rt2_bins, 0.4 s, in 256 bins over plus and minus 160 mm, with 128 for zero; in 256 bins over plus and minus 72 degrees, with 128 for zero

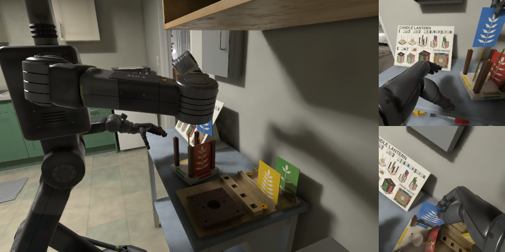R 517 -18 311, 7 22 -97, 99 13 10, 0, tips 15 38 124, 24 51 125, 6 52 124, -10 43 56, -22 42 51. L 339 155 111, 46 -52 -71, -88 -39 -28, 96, tips 15 12 123, 21 -106 124, 4 -106 125, -13 -107 122, -28 -104 102. Base. Camera 94 -794 540, 38 86 -35, 91 -42 -2

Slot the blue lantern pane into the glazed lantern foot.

0 128 128 125 128 128 125 255 128 128 128 128 128 128 128 128 128 128 128 128 128 128 128 128 128 128 128 128 128 0 128 128 128 128 128 128 128 128 128 128 128 128 128 128 128 128 128 128
